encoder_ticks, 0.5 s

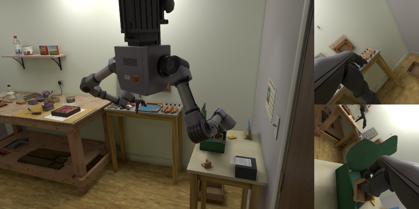R joints -23 36 117 76 -49 -77, 368 -271 142, 39 15 -91, 29 91 28, 0, tips 15 35 124, 21 55 125, 5 45 62, -12 43 56, -28 40 51. L joints -50 50 115 -31 -28 85, 319 430 173, 26 4 -97, -95 -17 -26, 96, tips 15 12 123, 26 -105 124, 5 -106 125, -16 -106 122, -40 -102 103. Torso joints 748. Base. Camera -806 -951 811, 65 68 -32, 71 -70 -4
1789,2458,3384,2909,1488,1170,0,15,35,124,21,55,125,5,45,62,-12,43,56,-28,40,51,1482,2616,3360,1696,1735,3013,96,15,12,123,26,-105,124,5,-106,125,-16,-106,122,-40,-102,103,748,0,0,2048

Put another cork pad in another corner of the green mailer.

2068,2253,3191,2872,1131,1006,0,17,45,121,20,45,121,5,44,63,-12,42,57,-27,40,51,1482,2616,3360,1697,1735,3012,96,15,12,123,26,-105,124,5,-106,125,-16,-106,122,-40,-102,103,748,0,0,2048
